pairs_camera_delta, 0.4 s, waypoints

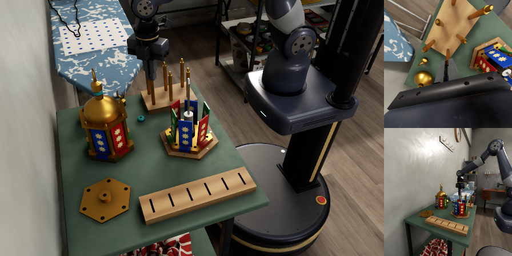R -125 -161 975, 0 73 68, 94 24 -25, 6. Base. Camera 683, 0 -73 -68

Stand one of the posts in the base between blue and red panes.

position x=+5 y=-13 z=-19 rotation rx=+0.0 ry=+0.4 rz=+0.3 grip=-6 | base forward=+0 left=+0 turn_left=+0.0
